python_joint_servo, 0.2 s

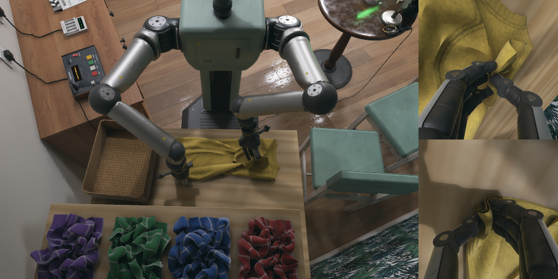R joints 103 28 -124 100 -62 7 -45, 524 -167 759, -1 -1 -100, -91 -42 1, 7, tips 0 -13 145, 23 11 147, 0 11 147, -23 15 146. L joints 109 14 -126 131 -75 -21 53, 435 146 792, 37 20 -91, 79 43 42, 2, tips 0 13 145, 23 3 145, 0 -7 148, -23 3 145. Torso joints 631. Base. Camera 852 -10 2008, -38 -3 -93, -2 100 -3
right.servo_j([1.801, 0.488, -2.158, 1.738, -1.078, 0.127, -0.785])
right.gripper.move(0.007)
right.move_thumb(0.000, -0.013, 0.145)
right.move_index(0.023, 0.011, 0.147)
right.move_middle(0.000, 0.011, 0.147)
right.move_ring(-0.023, 0.015, 0.146)
left.servo_j([1.904, 0.241, -2.192, 2.283, -1.302, -0.361, 0.920])
left.gripper.move(0.002)
left.move_thumb(0.000, 0.013, 0.145)
left.move_index(0.023, 0.003, 0.145)
left.move_middle(0.000, -0.007, 0.148)
left.move_ring(-0.023, 0.003, 0.145)
torso.move(0.631)
base.move(0.000, 0.000, 0.000)

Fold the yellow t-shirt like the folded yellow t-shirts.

right.servo_j([1.799, 0.491, -2.160, 1.743, -1.076, 0.119, -0.782])
right.gripper.move(0.000)
right.move_thumb(0.000, -0.008, 0.145)
right.move_index(0.023, 0.006, 0.147)
right.move_middle(0.000, 0.005, 0.146)
right.move_ring(-0.023, 0.012, 0.146)
left.gripper.move(0.000)
left.move_thumb(0.000, 0.004, 0.141)
left.move_middle(0.000, 0.004, 0.144)
left.move_ring(-0.023, 0.005, 0.145)
